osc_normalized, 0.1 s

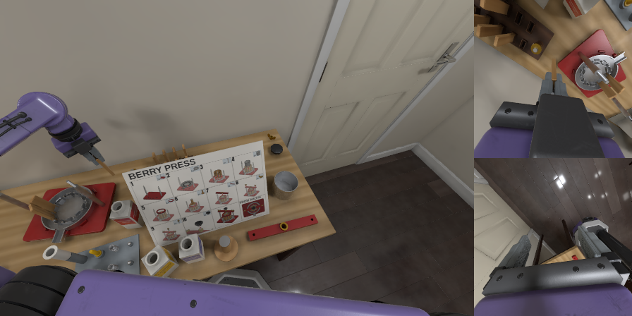R 450 -669 354, 0 0 -100, -100 6 0, 94. L 439 502 209, 1 -1 -100, -77 64 -1, 8. Base. Head 6 54. Camera 123 8 721, 58 6 -81, 10 -100 0

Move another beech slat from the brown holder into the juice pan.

[0.000, 0.000, 0.000, 0.000, 0.000, 0.000, -1.00, -0.099, 0.150, -0.012, -0.004, 0.000, 0.109, 1.00, 0.000, 0.000, 0.000, 0.000, 0.000]
